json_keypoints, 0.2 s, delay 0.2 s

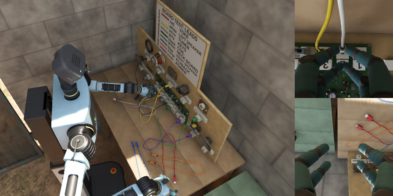R 409 -384 206, 54 20 -82, -34 94 0, 50, tips 19 -33 131, 19 33 131, -19 33 131, -19 -33 131. L 520 348 77, 81 23 -54, -27 96 0, 7, tips 18 9 131, 19 -14 131, -19 -7 132, -19 4 133. Base. Camera 218 -777 1318, 15 65 -75, 97 -22 0
{"right": {"points": [344.2, -407.9, 304.2, 420.7, -417.3, 205.7, 396.6, -351.4, 205.8], "thumb": [18.8, -33.3, 130.8], "index": [18.6, 33.2, 130.9], "middle": [-18.6, 32.8, 130.7], "ring": [-18.6, -33.4, 130.8]}, "left": {"points": [422.5, 320.9, 141.9, 516.0, 361.3, 77.0, 523.4, 335.0, 77.1], "thumb": [18.2, 9.3, 131.0], "index": [18.6, -14.3, 131.3], "middle": [-18.6, -7.2, 132.3], "ring": [-18.6, 3.9, 132.8]}, "base": [0.0, 0.0, 0.000]}

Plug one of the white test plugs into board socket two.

{"right": {"points": [344.2, -407.9, 304.2, 420.7, -417.5, 205.7, 396.5, -351.2, 205.8], "thumb": [18.8, -33.3, 131.6], "index": [18.6, 33.5, 131.0], "middle": [-18.6, 33.7, 131.0], "ring": [-18.6, -33.7, 130.9]}, "left": {"points": [428.8, 322.9, 145.8, 523.5, 360.1, 81.5, 529.0, 340.9, 81.6], "thumb": [18.3, 3.6, 128.8], "index": [18.6, -3.9, 127.3], "middle": [-18.6, 5.2, 126.4], "ring": [-18.6, -9.5, 126.5]}}
